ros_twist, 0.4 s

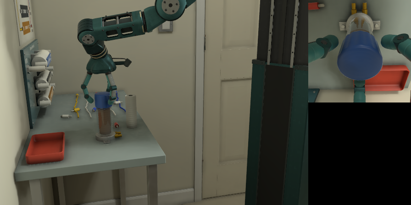R 444 -345 148, 0 0 -100, 82 57 0, 67, tips 0 -42 153, 37 21 153, -36 21 152. Base. Camera 977 670 440, -57 -77 -27, -80 60 -2

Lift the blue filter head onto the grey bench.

twist: {linear: {x: 0.000, y: 0.000, z: 0.000}, angular: {x: 0.00, y: 0.00, z: 0.03}}
gripper: {position: 0.053}
thumb: {thumb_x: 0.000, thumb_y: 0.015, thumb_z: 0.000}
index: {index_x: -0.012, index_y: -0.007, index_z: 0.001}
middle: {middle_x: 0.011, middle_y: -0.007, middle_z: 0.002}
cmd_vel: {linear: {x: 0.000, y: 0.000}, angular: {z: 0.000}}
